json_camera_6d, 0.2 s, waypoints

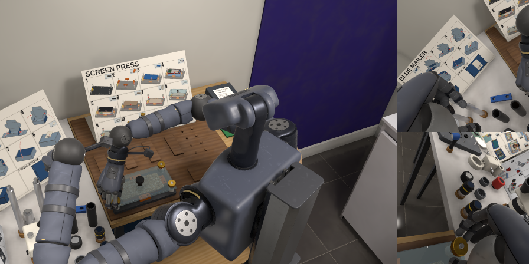R -274 228 1548, -7 72 69, -23 66 -71, 32, tips 15 23 124, 24 70 125, 7 70 126, -10 40 66, -21 39 60. L -358 124 1278, -7 73 68, 54 60 -59, 14, tips 15 -27 124, 15 -67 125, 6 -43 74, -10 -40 66, -21 -39 60. Base. Camera 1311, 7 -73 -68
{"right": {"position": [-0.274, 0.228, 1.548], "rotation": [0.969, 0.214, -0.121, -0.235, 0.659, -0.715], "gripper": 0.032, "thumb": [0.015, 0.023, 0.124], "index": [0.024, 0.070, 0.125], "middle": [0.007, 0.070, 0.126], "ring": [-0.010, 0.040, 0.066], "little": [-0.021, 0.039, 0.060]}, "left": {"position": [-0.358, 0.124, 1.278], "rotation": [0.839, -0.327, 0.435, 0.540, 0.602, -0.588], "gripper": 0.014, "thumb": [0.015, -0.027, 0.124], "index": [0.015, -0.067, 0.125], "middle": [0.006, -0.043, 0.074], "ring": [-0.010, -0.040, 0.066], "little": [-0.021, -0.039, 0.060]}, "base": [0.000, 0.000, 0.000]}

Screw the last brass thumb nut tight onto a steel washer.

{"right": {"position": [-0.275, 0.228, 1.547], "rotation": [0.991, -0.024, 0.134, 0.114, 0.688, -0.717], "gripper": 0.032, "thumb": [0.015, 0.023, 0.125], "index": [0.023, 0.070, 0.125], "middle": [0.007, 0.070, 0.126], "ring": [-0.010, 0.040, 0.067], "little": [-0.021, 0.039, 0.059]}, "left": {"position": [-0.358, 0.124, 1.278], "rotation": [0.839, -0.327, 0.434, 0.540, 0.602, -0.588], "gripper": 0.014, "thumb": [0.015, -0.026, 0.124], "index": [0.015, -0.067, 0.125], "middle": [0.006, -0.043, 0.073], "ring": [-0.010, -0.040, 0.066], "little": [-0.021, -0.039, 0.059]}, "base": [0.000, 0.000, 0.000]}
